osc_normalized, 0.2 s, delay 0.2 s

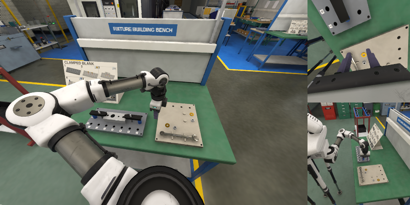R 617 44 109, 0 0 -100, 99 -15 0, 45. Base. Head 8 44. Camera 251 12 549, 71 10 -70, 14 -99 0

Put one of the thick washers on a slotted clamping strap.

[0.000, -0.096, -0.148, 0.005, 0.000, -0.010, 0.19, 0.000, 0.000, 0.000, 0.000, 0.000]
